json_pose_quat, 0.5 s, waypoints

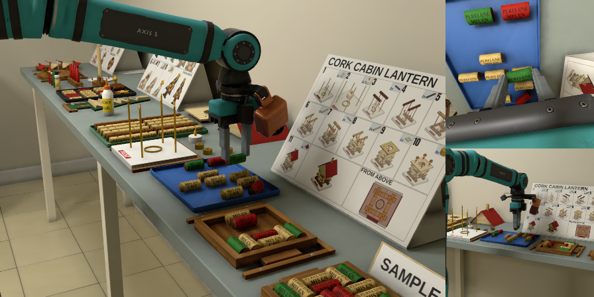R 636 -119 68, 0 0 -100, 100 5 0, 43. Camera 49 -1037 431, 49 81 -31, 86 -52 0
{"arm": {"position": [0.636, -0.119, 0.068], "rotation": [0.000, 0.688, 0.726, 0.002], "gripper": 0.043}}

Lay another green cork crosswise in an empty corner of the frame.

{"arm": {"position": [0.538, -0.234, 0.077], "rotation": [-0.001, 0.330, 0.944, 0.001], "gripper": 0.040}}
